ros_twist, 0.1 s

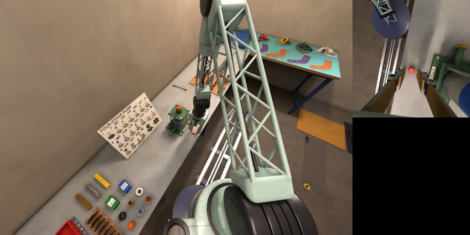R 564 38 847, 0 0 -100, 51 86 0, 42. Base. Head -2 55. Camera 52 207 1761, 58 -2 -82, -4 -100 0

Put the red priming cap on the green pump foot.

twist: {linear: {x: 0.002, y: 0.000, z: -0.055}, angular: {x: 0.00, y: 0.00, z: 0.00}}
gripper: {position: 0.042}
cmd_vel: {linear: {x: 0.000, y: 0.000}, angular: {z: 0.00}}
head: {pan: 0.00, tilt: 0.00}
